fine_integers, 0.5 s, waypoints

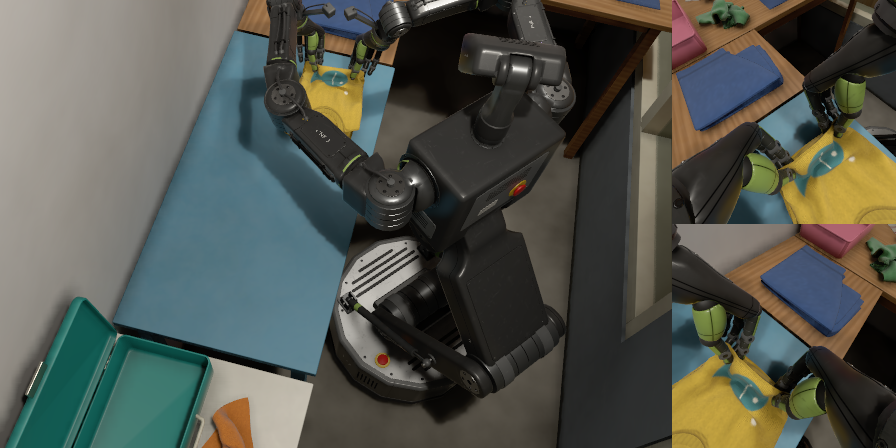R 478 -42 877, -16 49 -86, 77 -48 -42, 2, tips 15 34 126, 21 51 126, 5 52 126, -12 48 122, -28 49 109. L 547 28 879, -47 18 -86, -43 80 41, 1, tips 16 -37 125, 21 -53 126, 5 -53 126, -13 -48 122, -28 -49 109. Base. Camera -374 745 2234, 34 -32 -89, -58 -81 7
47795,-4181,87728,-23233,-11791,-1057,242,1530,3407,12577,2096,5107,12584,515,5190,12600,-1244,4763,12224,-2781,4866,10942,54719,2765,87880,7503,-25776,-4408,133,1633,-3687,12508,2130,-5345,12647,471,-5296,12631,-1254,-4839,12247,-2800,-4929,10908,0,0,0

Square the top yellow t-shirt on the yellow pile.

39502,6061,101085,-24996,-12453,-1949,0,2004,7352,10701,1883,2936,11595,504,4116,11992,-1227,4673,12188,-2772,4862,10942,46746,12591,101095,6900,-27307,-2154,0,1999,-7346,10670,1858,-3167,11608,452,-4191,12064,-1228,-4716,12193,-2791,-4925,10908,-3,-2,-1
